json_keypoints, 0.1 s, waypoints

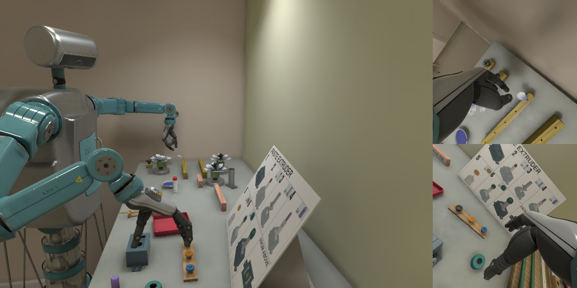R 381 -420 992, 0 0 -100, 100 0 0, 96, tips 15 -12 123, 21 106 124, 4 106 125. L 443 566 981, 57 -7 -82, 81 -10 57, 0, tips 20 -49 121, 21 -74 126, 5 -35 77. Base. Camera 408 -1007 1356, 17 96 -22, 99 -17 1
{"right": {"points": [381.0, -420.0, 1112.0, 323.0, -420.2, 992.0, 439.0, -420.1, 992.0], "thumb": [15.0, -12.0, 123.1], "index": [21.2, 105.6, 124.3], "middle": [4.0, 106.3, 125.3]}, "left": {"points": [374.4, 574.6, 1079.6, 450.7, 565.1, 986.9, 434.4, 567.1, 975.4], "thumb": [20.0, -48.7, 121.1], "index": [21.2, -74.0, 125.9], "middle": [5.3, -34.6, 76.6]}, "base": [0.0, 0.0, 0.000]}

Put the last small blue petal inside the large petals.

{"right": {"points": [380.9, -420.0, 1112.1, 322.9, -420.1, 992.1, 438.9, -420.0, 992.1]}, "left": {"points": [381.6, 573.9, 1064.8, 458.9, 570.9, 972.5, 442.6, 571.6, 961.0], "thumb": [19.7, -48.6, 121.1], "middle": [5.3, -34.3, 76.8]}, "base": [-0.2, 0.3, 0.000]}
